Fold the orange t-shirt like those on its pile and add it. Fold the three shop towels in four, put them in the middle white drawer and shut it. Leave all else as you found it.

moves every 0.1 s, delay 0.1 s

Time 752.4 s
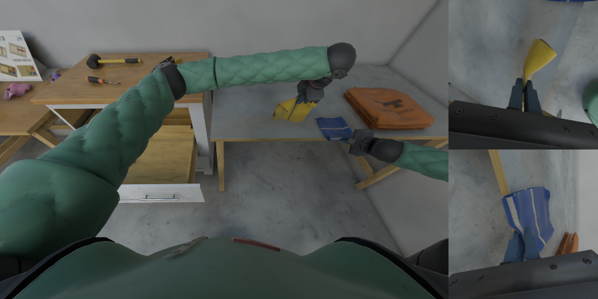C553 R648644371494557582499418557008e698555223 L581601383499590544501544410005e457569364 E500553

hold
L499498500
hold
hold
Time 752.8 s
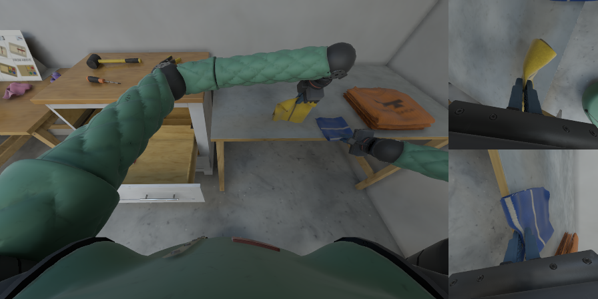C553 R648644371494557582499418557008e699555223 L581601383499590545501545410005e457569364 E500553

hold
hold
hold
hold
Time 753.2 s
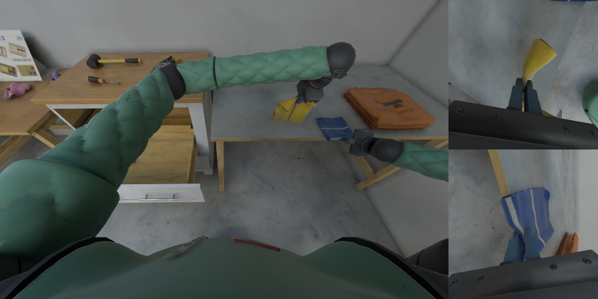C553 R648644371494557582499418557008e698555223 L581601383499590545501545410005e457569364 E500553

hold
hold
hold
hold
